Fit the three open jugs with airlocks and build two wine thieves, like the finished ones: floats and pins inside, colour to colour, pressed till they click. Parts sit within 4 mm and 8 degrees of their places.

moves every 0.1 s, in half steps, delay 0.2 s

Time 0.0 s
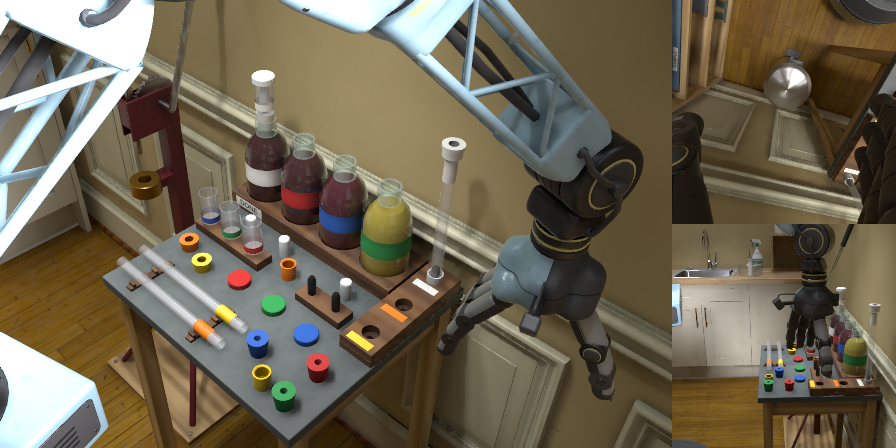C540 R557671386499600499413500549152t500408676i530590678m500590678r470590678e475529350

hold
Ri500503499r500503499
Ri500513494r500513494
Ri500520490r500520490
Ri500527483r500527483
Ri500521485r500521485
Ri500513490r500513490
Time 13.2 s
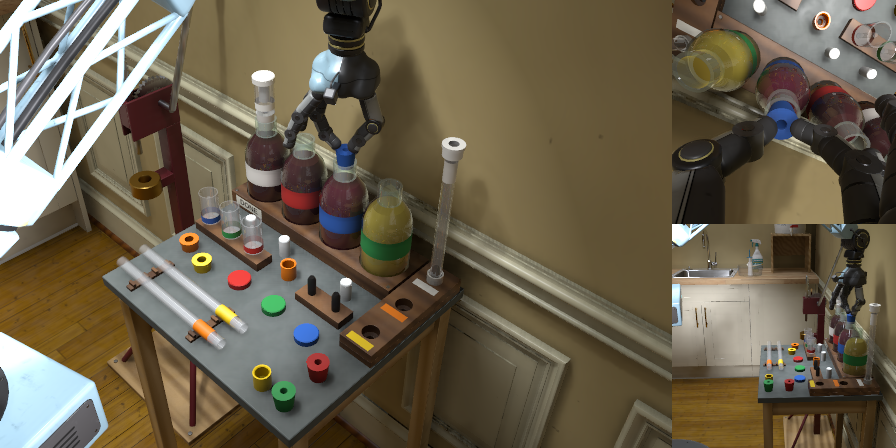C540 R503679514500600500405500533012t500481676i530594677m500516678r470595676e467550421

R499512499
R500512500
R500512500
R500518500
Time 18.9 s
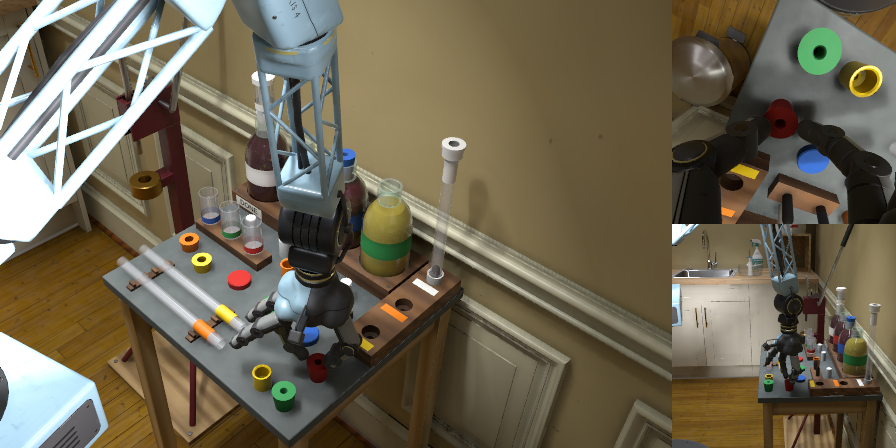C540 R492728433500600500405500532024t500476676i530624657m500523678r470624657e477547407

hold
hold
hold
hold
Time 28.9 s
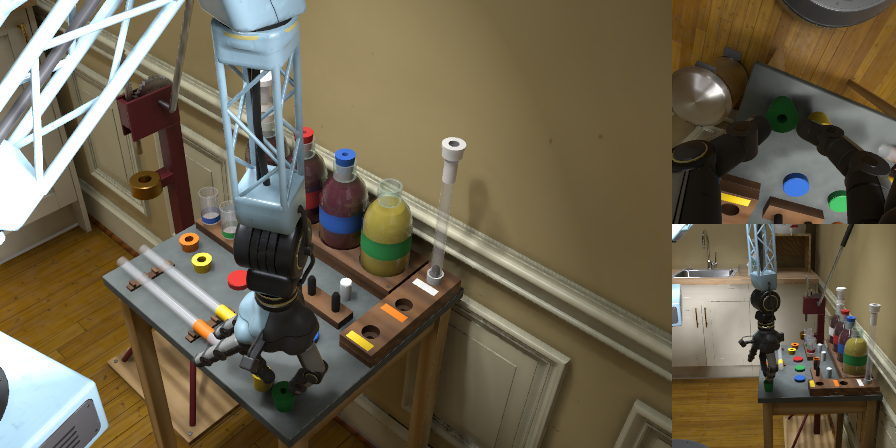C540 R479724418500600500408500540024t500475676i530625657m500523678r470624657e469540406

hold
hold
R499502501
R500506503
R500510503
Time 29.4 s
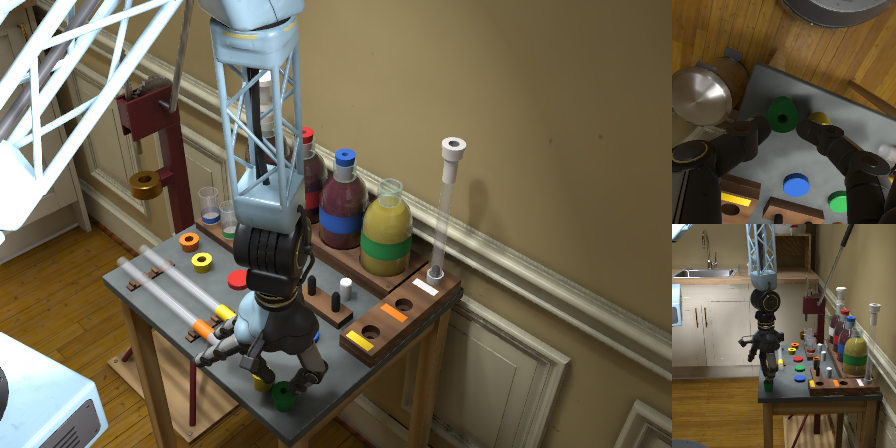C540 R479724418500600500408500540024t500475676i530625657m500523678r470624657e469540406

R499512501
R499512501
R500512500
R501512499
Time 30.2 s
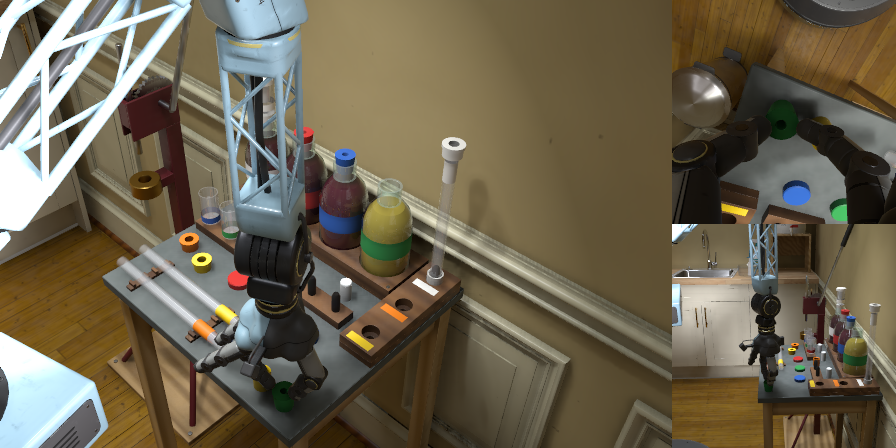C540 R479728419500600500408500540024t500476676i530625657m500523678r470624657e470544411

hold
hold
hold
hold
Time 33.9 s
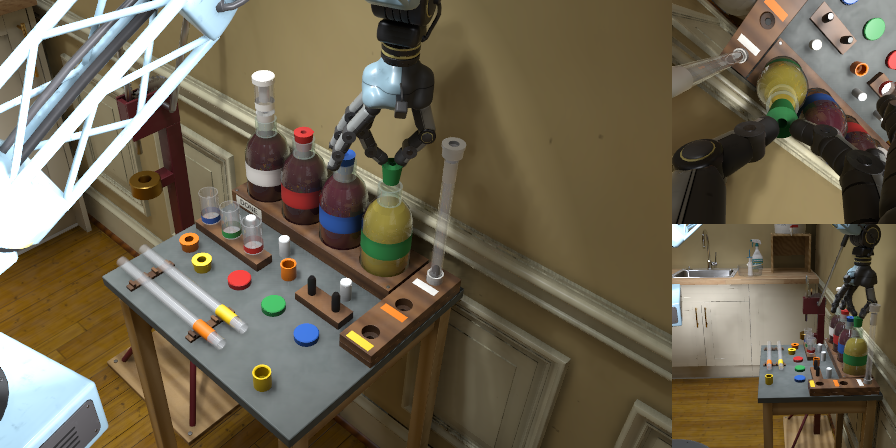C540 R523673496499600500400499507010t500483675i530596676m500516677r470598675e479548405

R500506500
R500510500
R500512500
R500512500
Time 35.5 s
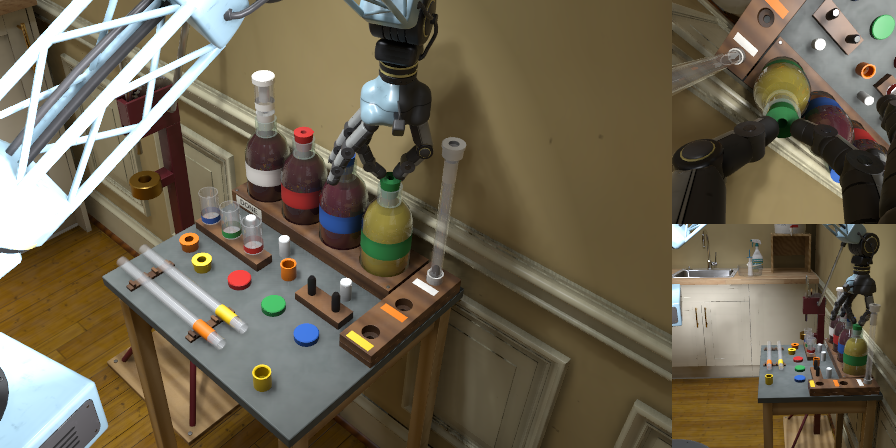C540 R523681496500600500400500507010t500483675i530596676m500516677r470598675e481551407

R501526499
R499530499
R499534499
R500538500
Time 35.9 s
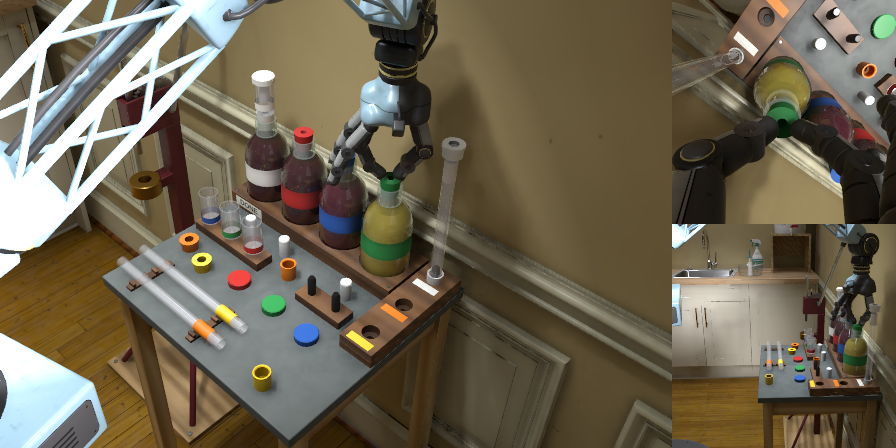C540 R523681496500600500400500507010t500483675i530596676m500517677r470598675e481552407

hold
R501504501500500500500
R501502501499500501500
hold
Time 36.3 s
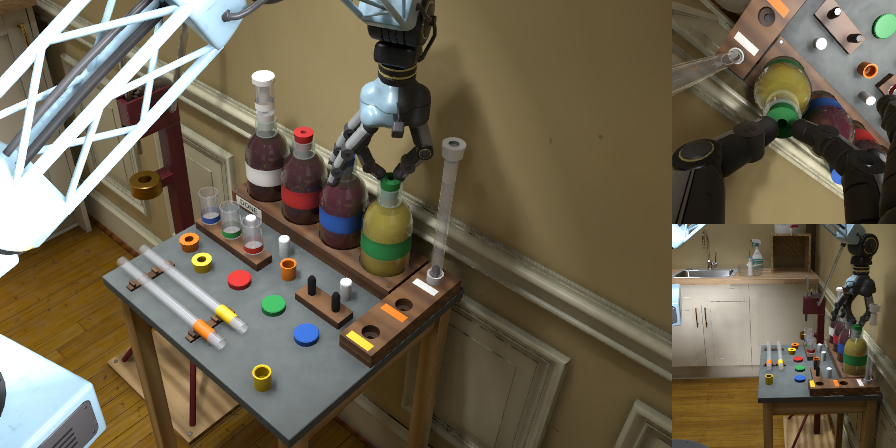C540 R523681496501600500400500507011t500483675i530596676m500517677r470598675e481551407

hold
hold
R500504500
Rt500512495m500479491
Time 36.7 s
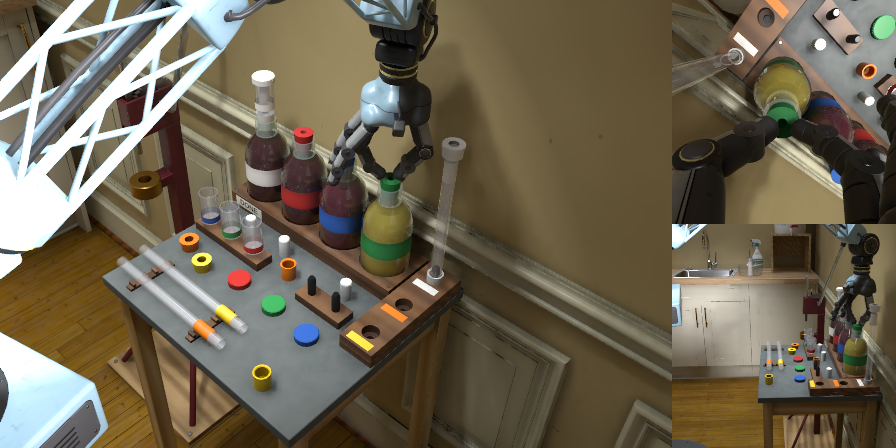C540 R523681496500600500400500507011t500483675i530596676m500517677r470598675e481552407

R500502497t500503497i500508496m500490495r500507496
R500500497t500488501i500520488m500509500r500515491
Rt500478501i500521487m500520501r500523484
Rt500477502i500516489m500523502r500519486
Ri500512490m500514501r500512490
R497496500t500493500
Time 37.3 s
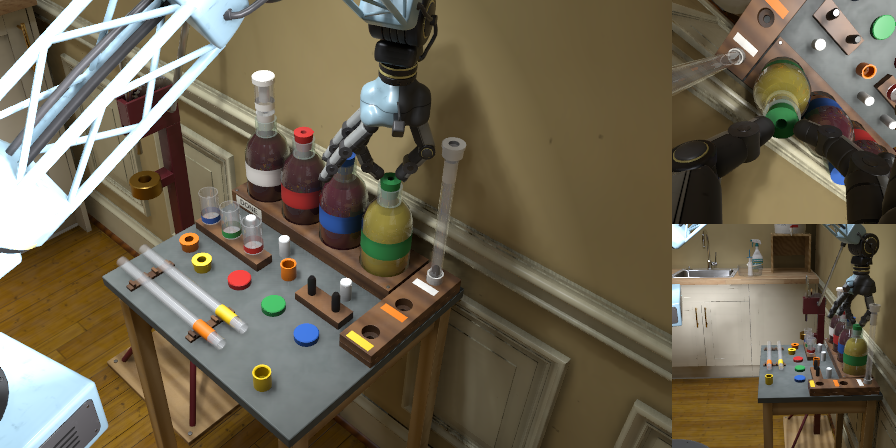C540 R523681496500600500400500507036t500470676i530615665m500529678r470616664e481551407

R493478499t500498500
R480464497
R446470492501498501500
R411492491500496503500
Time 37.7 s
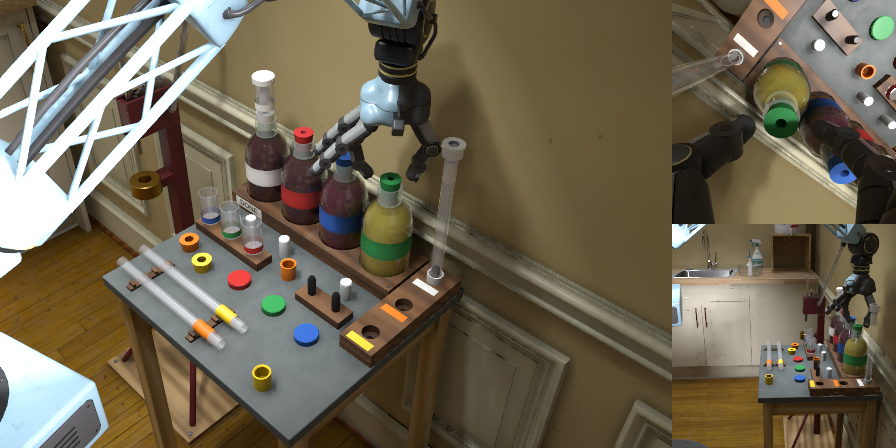C540 R522678496500600500400500507055t500459676i530624657m500538678r470624657e479549405

R383520491
R368540497499496501500
R366556503500494503500
R370562510500494503500
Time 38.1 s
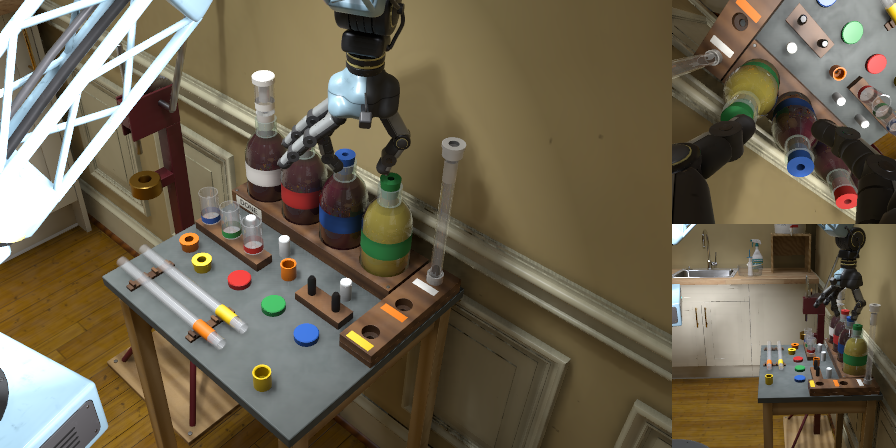C540 R503679494499600500400499505055t500459676i530625657m500538678r470624657e471541406

R376572518500494503500
R381576527500494503500
R396580532500494503500
R414576533500496503500
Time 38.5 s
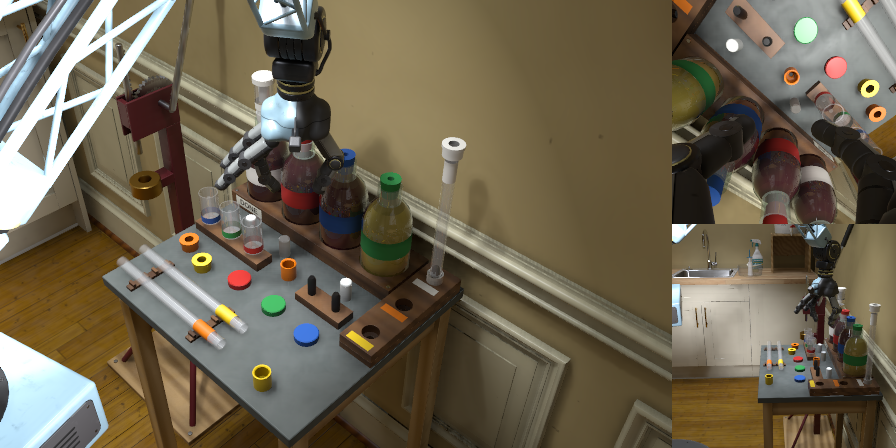C540 R476692497498600500400498501055t500459676i530625657m500538678r470624657e465543416

R444566526
R470548516501498501500
R492524506
R499508501
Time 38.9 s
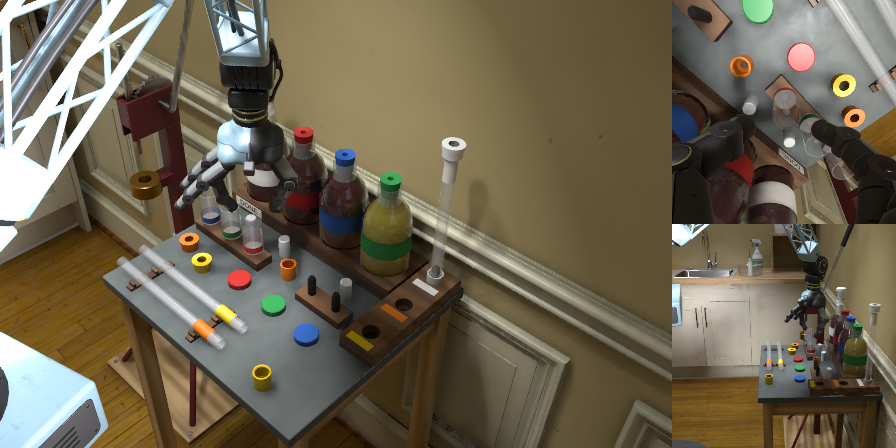C540 R461707503497600499400497499055t500459676i530625657m500538678r470624657e462551428

hold
hold
R503506500
R503516500
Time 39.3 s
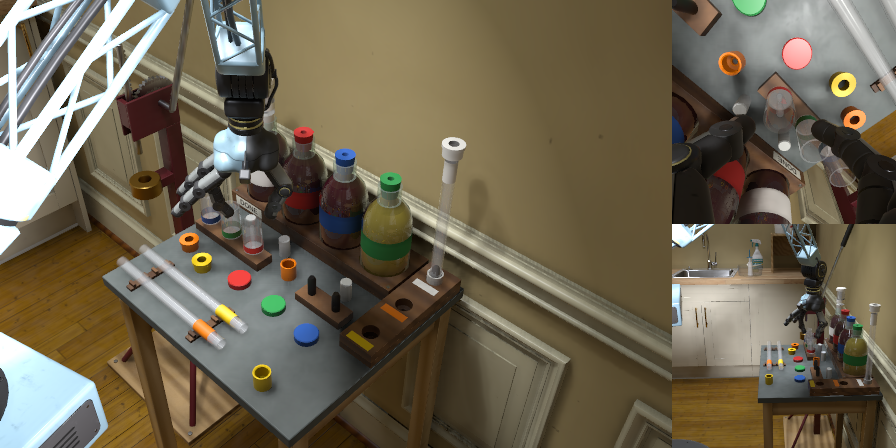C540 R460709504496600500400496498055t500459676i530625657m500538678r470624657e462552428

R503530500
R501538501
R500536500
R499528501
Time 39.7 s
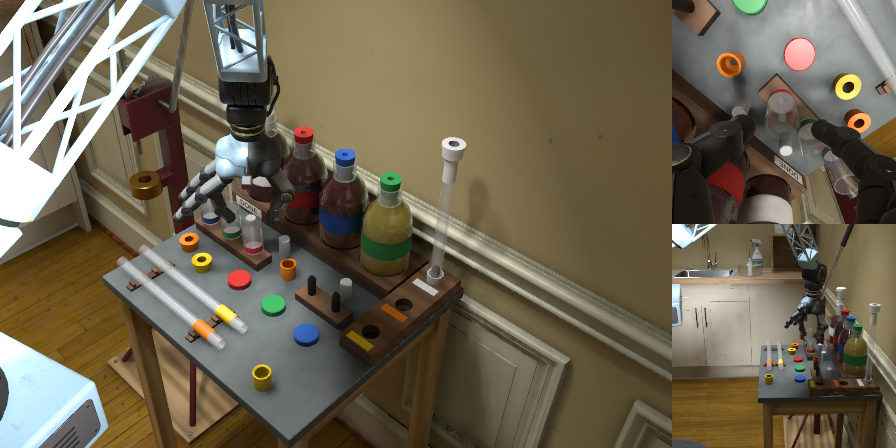C540 R460714504496600500400496498055t500459676i530625657m500538678r470624657e463555431

R500514500
R500506500
hold
hold
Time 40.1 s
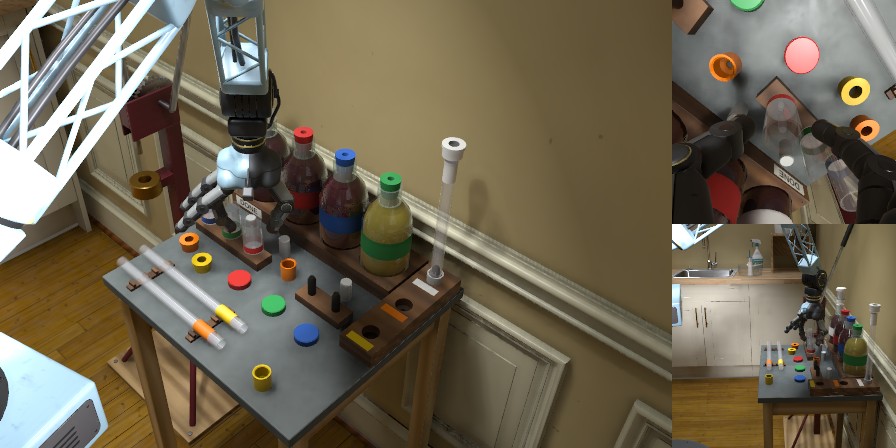C540 R460718504496600500400496498055t500459676i530625657m500538678r470624657e463558432

Rt500504500m500496500
Rt500507500m500493500
R499500499t500510500m500490500
Rt500512500m500489500
Rt500509498i500498502m500488497r500498502
Rt500501500i500500501m500499500r500501500
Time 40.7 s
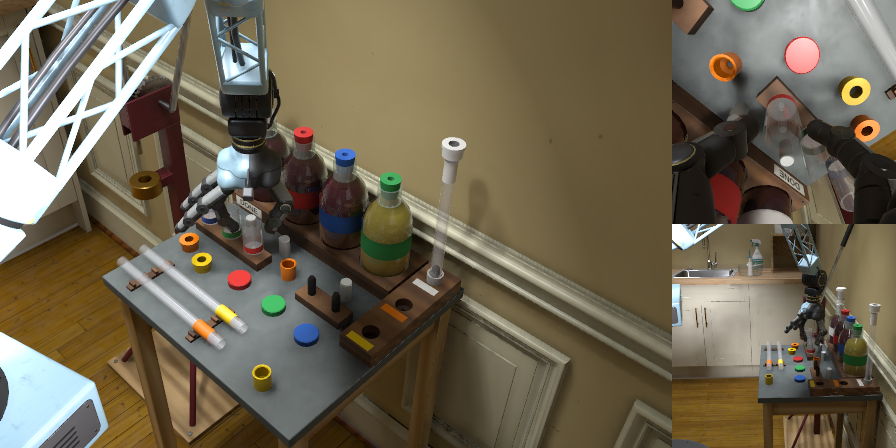C540 R460718504496600500400496498040t500467676i530625657m500530678r470624657e463557432

Rt500512496i500497503m500482494r500497503
Rt500523491i500493506m500466485r500493506
Rt500532486i500493506m500454476
R500496500t500530487i500492506m500456477r500492506
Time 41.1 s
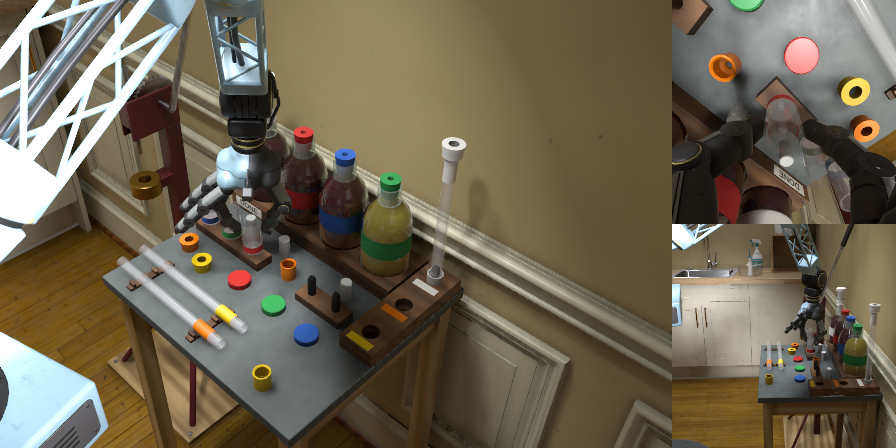C540 R460718504496600500400496498032t500471676i530623659m500526678r470623658e463557432

R500480500i500492506r500492506
R500460500t500529488i500492506m500456478r500492506
R500434500i500492505r500492505
R501412501i500492505r500492505
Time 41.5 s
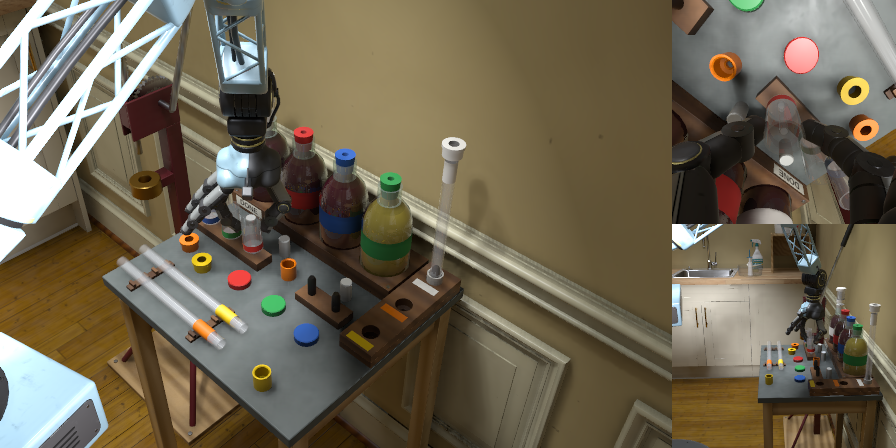C540 R460716504496600500400496498030t500472675i530613667m500526677r470613666e463555431

R506392508i500493504r500492505
R513380515i500493504r500492504
R522376529
R532380542
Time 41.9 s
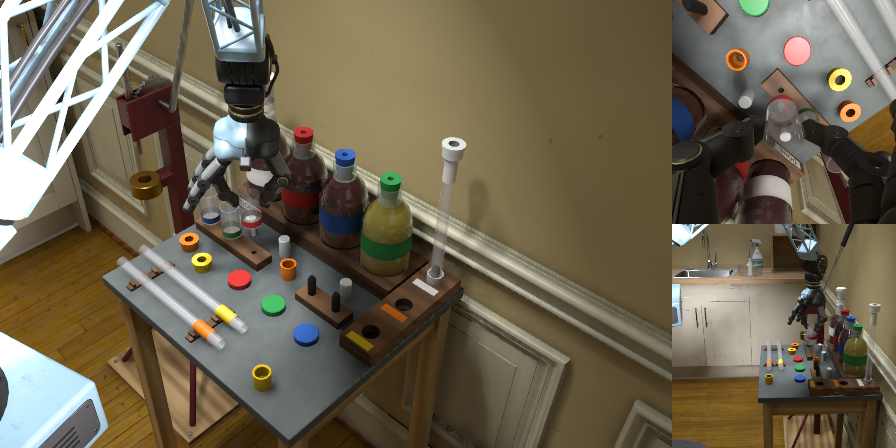C540 R461697505497600501400497498030t500472675i530604672m500526677r470603673e460544421

R544390555i500497501r500495502
R554402564
R562414574i500497501
R564428577i500497501
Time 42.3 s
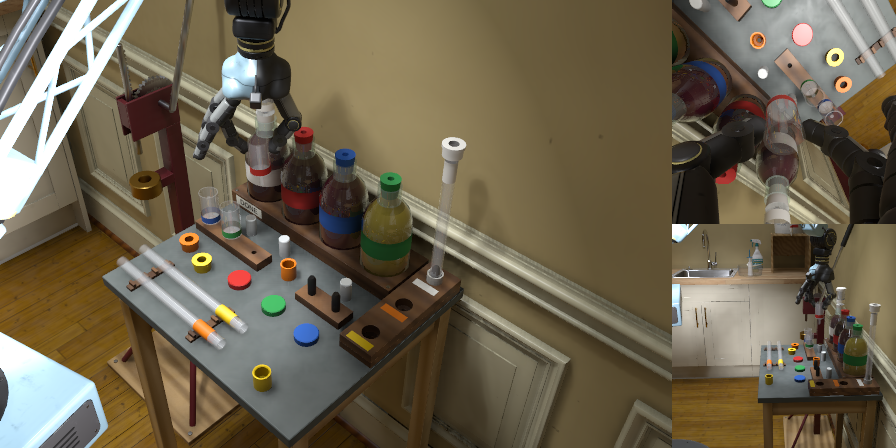C540 R468673514496600500400496498030t500472675i530598675m500526677r470596675e460541417

R560450573
R553470560
R534496539
R519514521
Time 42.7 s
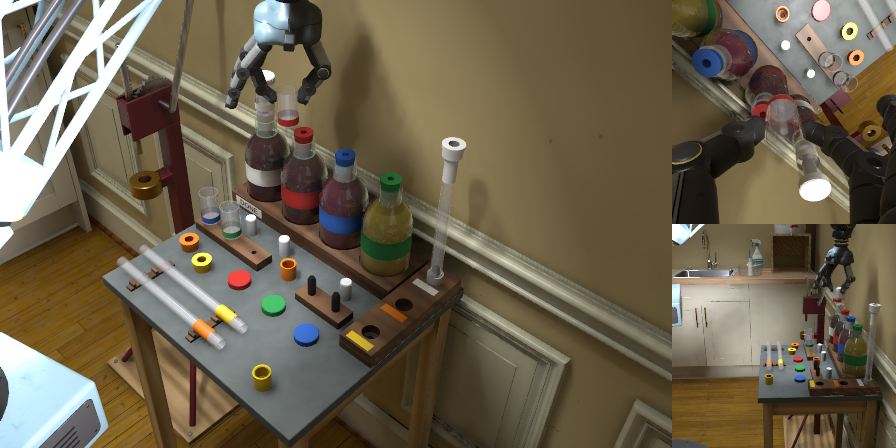C540 R481659529496600500400496498030t500472675i530595676m500526677r470595676e462548424

R506514508
hold
R500500500
hold
